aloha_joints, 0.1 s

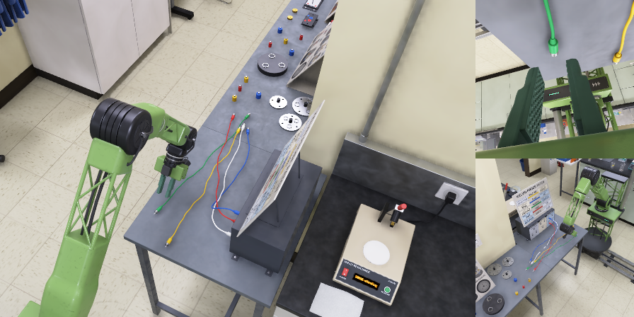R joints -1 41 105 2 73 3, 696 20 57, -62 2 -79, -5 -100 1, 25. Torso joints 575. Base. Camera -77 -550 1509, 57 21 -79, 41 -91 5
[-0.019, 0.710, 1.825, 0.033, 1.271, 0.053, 0.24, 0.575, 0.000, 0.000, 0.000]

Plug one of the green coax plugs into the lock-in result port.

[-0.015, 0.719, 1.841, 0.059, 1.247, 0.075, 0.24, 0.575, 0.000, 0.000, -0.001]
